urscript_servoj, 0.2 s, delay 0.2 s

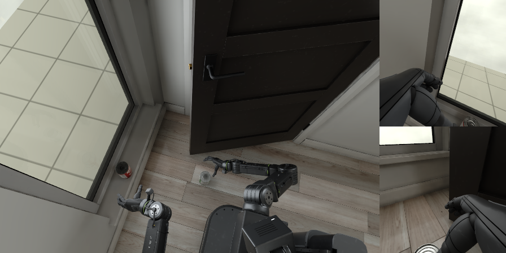R joints -50 37 12 102 4 -4 94, 294 -410 208, 48 46 -74, 69 -72 0, 81, tips 13 -17 100, 17 95 101, 4 96 102, -10 96 99, -23 90 84. L joints 109 12 -100 96 48 -72 154, 601 -87 651, 49 -62 -62, -77 -64 2, 81, tips 13 10 103, 18 -89 104, 3 -90 105, -11 -90 102, -24 -88 86. Torso joints 226. Camera 310 29 1741, 11 -40 -91, -96 -28 1
servoj([-0.8714, 0.6534, 0.2010, 1.7858, 0.0667, -0.0746, 1.6409]) # right
rq_move(0) # right
set_thumb([0.013, -0.017, 0.100]) # right
set_index([0.017, 0.095, 0.101]) # right
set_middle([0.004, 0.096, 0.102]) # right
set_ring([-0.010, 0.096, 0.099]) # right
set_little([-0.023, 0.090, 0.084]) # right
servoj([1.9109, 0.2149, -1.7508, 1.6758, 0.8393, -1.2558, 2.6918]) # left
rq_move(0) # left
set_thumb([0.013, 0.010, 0.103]) # left
set_index([0.018, -0.089, 0.104]) # left
set_middle([0.003, -0.090, 0.105]) # left
set_ring([-0.011, -0.090, 0.102]) # left
set_little([-0.024, -0.088, 0.086]) # left
set_torso([0.226])

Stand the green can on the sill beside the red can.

servoj([-0.8855, 0.5848, 0.2030, 1.7038, 0.0457, 0.0229, 1.6078]) # right
set_index([0.018, 0.096, 0.100]) # right
set_little([-0.023, 0.092, 0.082]) # right
